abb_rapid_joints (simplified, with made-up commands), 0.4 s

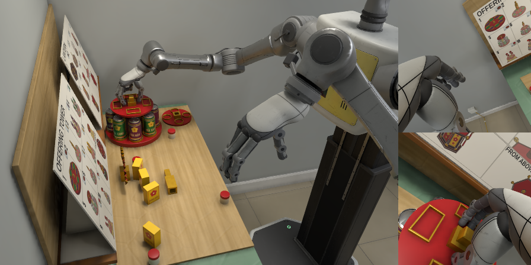R joints 7 52 5 93 44 -66 13, 582 -630 174, 0 0 -100, 98 -19 0, 46, tips 13 19 134, 26 82 135, 7 82 135, -11 45 68. L joints 61 62 -27 133 68 -108 69, 572 238 515, 0 0 -100, -100 0 0, 104, tips 9 10 133, 25 -112 135, 7 -113 135, -11 -113 131. Torso joints 817. Base. Camera 907 649 948, -37 -72 -59, -90 43 4
T_ROB_R: MoveAbsJ [7.2,52.1,5.2,92.7,44.4,-66.4,12.8], v10, fine, tool0;
T_ROB_R: g_MoveTo 46.2;
T_ROB_R: Set_thumb [13.5,19.4,134.0];
T_ROB_R: Set_index [25.8,81.8,135.4];
T_ROB_R: Set_middle [6.5,81.9,135.0];
T_ROB_R: Set_ring [-10.6,44.7,68.2];
T_ROB_L: MoveAbsJ [61.4,62.1,-26.8,132.8,68.0,-107.6,68.5], v10, fine, tool0;
T_ROB_L: g_MoveTo 103.7;
T_ROB_L: Set_thumb [8.8,9.9,133.1];
T_ROB_L: Set_index [24.9,-112.5,134.8];
T_ROB_L: Set_middle [6.5,-112.6,135.3];
T_ROB_L: Set_ring [-11.4,-113.2,131.3];
Set_torso [816.6];
Set_base [0.0,0.0,0.0];

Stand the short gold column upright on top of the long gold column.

T_ROB_R: MoveAbsJ [7.2,52.0,5.2,93.0,44.2,-66.6,13.0], v10, fine, tool0;
T_ROB_R: g_MoveTo 46.5;
T_ROB_R: Set_thumb [13.4,19.3,134.0];
T_ROB_R: Set_index [25.8,81.9,135.4];
T_ROB_R: Set_middle [6.5,82.0,135.0];
T_ROB_R: Set_ring [-10.6,43.2,70.5];
